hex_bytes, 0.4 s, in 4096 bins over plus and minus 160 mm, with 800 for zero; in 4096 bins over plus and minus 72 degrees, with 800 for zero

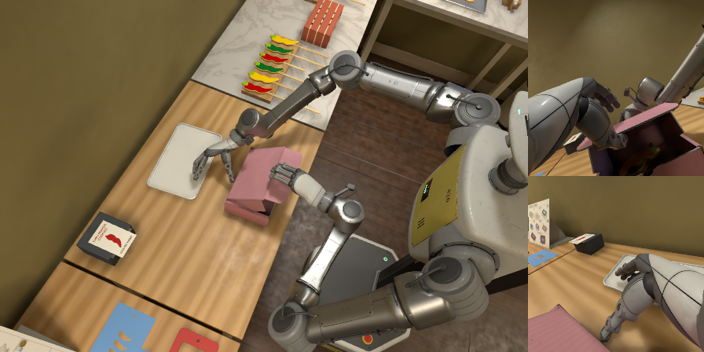R -53 1087 581, -5 74 -67, -100 0 8, 104, tips 9 -10 133, 25 112 135, 7 112 136, -11 113 131. L 164 957 529, -53 68 51, 67 70 -25, 55, tips 13 -15 134, 25 -86 135, 6 -86 135, -12 -87 131. Base. Camera 1145, 9 87 48, 99 -11 0

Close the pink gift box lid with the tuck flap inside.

7C37E57C97E580182200080080080080080080080080080080080080086F7C766A7807FE7DF8058057EF80180081280080D802801801840801800800800
